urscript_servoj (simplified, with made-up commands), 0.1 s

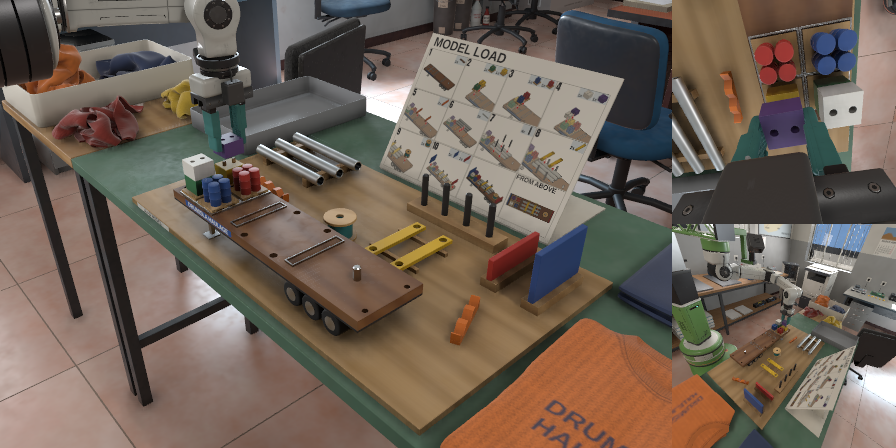R joints -66 82 95 100 -81 -86 73, 768 111 160, 0 0 -100, -96 29 0, 40. Torso joints 445. Base. Camera -16 -606 606, 73 46 -51, 52 -85 -2
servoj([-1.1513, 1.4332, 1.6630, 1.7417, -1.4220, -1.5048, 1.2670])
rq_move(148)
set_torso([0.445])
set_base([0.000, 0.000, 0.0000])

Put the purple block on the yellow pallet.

servoj([-1.1583, 1.4280, 1.6679, 1.7416, -1.4151, -1.4980, 1.2851])
rq_move(174)
set_base([0.000, 0.000, 0.0002])
